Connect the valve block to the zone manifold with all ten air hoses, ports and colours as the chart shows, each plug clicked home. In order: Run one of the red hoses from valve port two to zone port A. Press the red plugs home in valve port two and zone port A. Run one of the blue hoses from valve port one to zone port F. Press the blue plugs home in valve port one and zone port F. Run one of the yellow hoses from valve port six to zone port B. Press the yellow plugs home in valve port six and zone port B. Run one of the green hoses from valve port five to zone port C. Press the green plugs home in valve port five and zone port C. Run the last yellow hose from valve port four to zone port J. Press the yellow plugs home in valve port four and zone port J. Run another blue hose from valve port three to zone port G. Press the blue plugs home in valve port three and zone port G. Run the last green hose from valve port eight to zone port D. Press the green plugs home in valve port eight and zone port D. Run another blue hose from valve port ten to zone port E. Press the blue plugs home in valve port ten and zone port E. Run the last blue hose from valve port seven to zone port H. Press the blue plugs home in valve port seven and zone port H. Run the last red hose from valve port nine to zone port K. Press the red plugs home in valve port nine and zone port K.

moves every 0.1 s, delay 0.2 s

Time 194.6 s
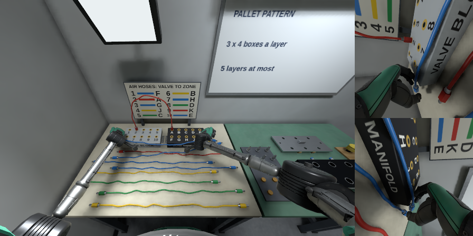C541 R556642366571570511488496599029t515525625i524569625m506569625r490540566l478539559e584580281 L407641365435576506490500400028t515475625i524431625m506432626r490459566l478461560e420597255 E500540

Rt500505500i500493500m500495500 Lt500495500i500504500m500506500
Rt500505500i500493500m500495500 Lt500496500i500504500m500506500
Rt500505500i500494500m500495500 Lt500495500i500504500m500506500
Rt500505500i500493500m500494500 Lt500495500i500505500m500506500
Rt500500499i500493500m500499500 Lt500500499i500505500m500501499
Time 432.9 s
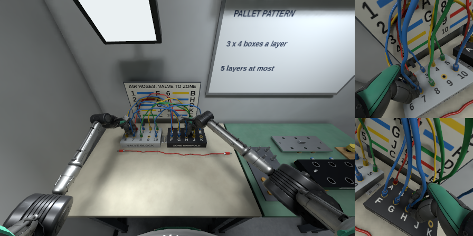C541 R516630372480598497492502600009t515532625i524557626m506555626r490540566l479539560e578584280 L435630372519598497492499400006t515466625i524443627m507445626r490460566l479461559e418591266 E500540

Rt501508498i499497498m500496499r500500499l500500499 Lt500495499i499505499m500502499
Rt501511497i499497498m500494499r500500497l500500498 Lt501489498i499508499m499503498r500500499l500499499
Lr500500497l500499498
Rr500500497l500500498 Ll501500497
Rr500501497l500501498 Lt501490497i498508497m500502499r500500497l500500497
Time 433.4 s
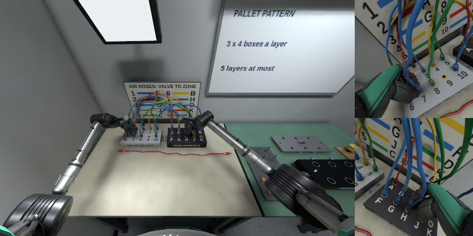C541 R516630372480598497492502600005t515534624i524554625m507554625r490540564l479539558e577584280 L435629372519598497492499400001t515464625i525446627m506450624r490460565l479461558e418591266 E500540

Rt501507498 Lt501489497m500502499r500500497
Rr500501498l501501498 Lt501488496i497509497m500502499l500499498
Lt502487496i497509497m500502499r500499498
Rl500500499 Lt502486495i497510496m500502499r500499498l500499498
hold
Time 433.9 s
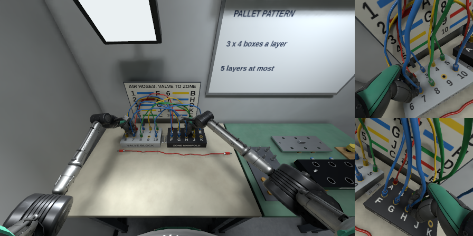C541 R516630372480598497492502600005t515535624i524554625m507554625r490541561l479540555e578584280 L435629372519598497492499400000t514463624i525445627m506452623r490460561l479460555e418591266 E500540

R500503500 L500503500t503485495i497512496m500503499r500499498l500499498
R501508500 L500508500t503484494r500499498
R501511500500500499500 L499511500t503483494i496513495m500504498r500499498l500499498
R501513500 L499514499499501500500
R500514499 L499515499m499504498r499499498
